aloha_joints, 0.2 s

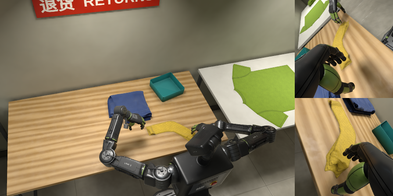R joints 34 84 -59 136 52 -43 28, 340 -250 60, -1 -1 -100, 83 56 -1, 83, tips 15 -2 124, 21 96 125, 4 96 125, -13 96 122, -28 95 107. L joints 76 47 -66 86 112 -86 -62, 479 187 184, 0 0 -100, 17 99 0, 59, tips 15 -10 125, 21 -84 125, 4 -84 125, -13 -85 121, -28 -87 110. Torso joints 406. Base. Camera -410 591 1673, 57 -30 -77, -38 -92 8
[1.327, 0.820, -1.145, 1.495, 1.959, -1.494, -1.081, 0.62, 0.015, -0.010, 0.125, 0.021, -0.084, 0.125, 0.004, -0.084, 0.125, -0.013, -0.085, 0.121, -0.028, -0.087, 0.110, 0.595, 1.474, -1.022, 2.378, 0.911, -0.755, 0.483, 0.86, 0.015, -0.002, 0.124, 0.021, 0.096, 0.125, 0.004, 0.096, 0.125, -0.013, 0.096, 0.122, -0.028, 0.095, 0.107, 0.406, 0.000, 0.000, 0.000]

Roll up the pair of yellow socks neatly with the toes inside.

[1.327, 0.820, -1.145, 1.495, 1.959, -1.494, -1.080, 0.62, 0.015, -0.009, 0.125, 0.021, -0.083, 0.125, 0.004, -0.084, 0.125, -0.013, -0.085, 0.121, -0.028, -0.086, 0.110, 0.596, 1.451, -1.024, 2.376, 0.901, -0.780, 0.479, 0.92, 0.015, -0.005, 0.124, 0.021, 0.098, 0.125, 0.004, 0.099, 0.125, -0.013, 0.099, 0.122, -0.027, 0.099, 0.105, 0.406, 0.000, 0.000, 0.000]
